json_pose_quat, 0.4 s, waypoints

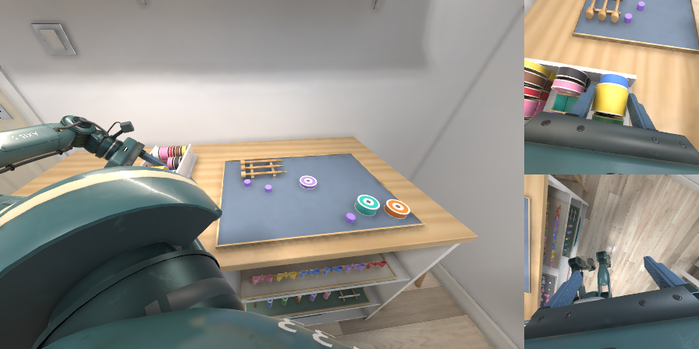R 379 -295 1107, 0 0 -100, 0 -100 0, 110. L 135 616 855, 60 -31 -74, -57 -81 -13, 57. Base. Head 49 37. Camera 87 65 1185, 53 60 -60, 75 -66 0
{"right": {"position": [0.379, -0.295, 1.107], "rotation": [0.000, 1.000, -0.001, 0.000], "gripper": 0.110}, "left": {"position": [0.135, 0.616, 0.855], "rotation": [0.050, 0.880, -0.305, 0.360], "gripper": 0.057}, "base": [0.000, 0.000, 0.000], "head": [0.852, 0.646]}

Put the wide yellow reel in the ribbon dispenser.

{"left": {"position": [0.134, 0.617, 0.839], "gripper": 0.047}}
